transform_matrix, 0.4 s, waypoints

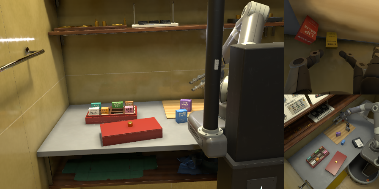R 739 -157 106, 59 4 -81, -2 100 4, 49, tips 0 -37 176, 30 124 157, 0 35 178, -30 125 157. Camera -865 492 606, 95 -11 -31, -13 -99 -4
matrix: -0.809 -0.023 0.587 0.739 0.003 0.999 0.043 -0.157 -0.587 0.036 -0.808 0.106; gripper: 0.049; thumb: 0.000 -0.037 0.176; index: 0.030 0.124 0.157; middle: 0.000 0.035 0.178; ring: -0.030 0.125 0.157

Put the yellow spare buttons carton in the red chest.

matrix: -0.809 -0.023 0.588 0.739 0.003 0.999 0.043 -0.156 -0.588 0.036 -0.808 0.082; gripper: 0.037; thumb: 0.000 -0.032 0.176; middle: 0.000 0.029 0.178
